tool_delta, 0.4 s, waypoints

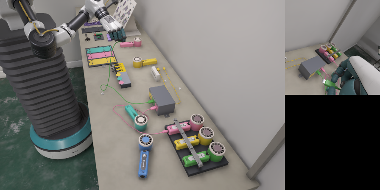R -100 445 901, 24 97 -6, 63 -20 -75, 2, tips 18 34 106, 19 57 108, 6 45 64, -11 43 56, -22 42 51. Base. Camera 729, 1 66 75, 100 -1 0

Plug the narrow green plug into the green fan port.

R504553508513497521498t500504498i501495497m500500499r500500500l500500500 B500500500
